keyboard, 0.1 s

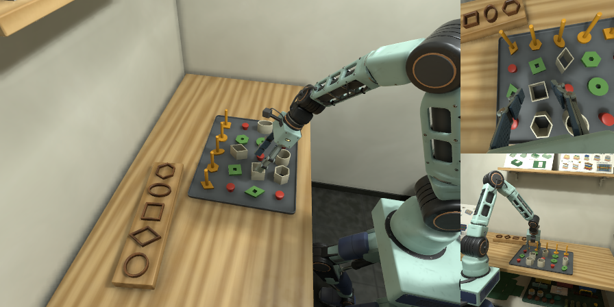R 113 695 658, -45 89 1, 4 1 100, 68. Base. Camera 1606, 1 71 70, 100 -1 0

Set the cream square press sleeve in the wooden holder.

> f9 s1 x8
